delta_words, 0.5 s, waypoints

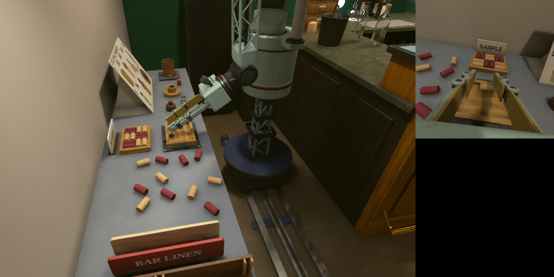R -144 544 880, -82 54 -18, -22 0 98, 53. Base. Camera 625, -1 58 81, 100 1 0

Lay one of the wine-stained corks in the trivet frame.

R right 53 up 4 near 138 tipaway 1 ccw 14 tipright 1 open 7 B500500500
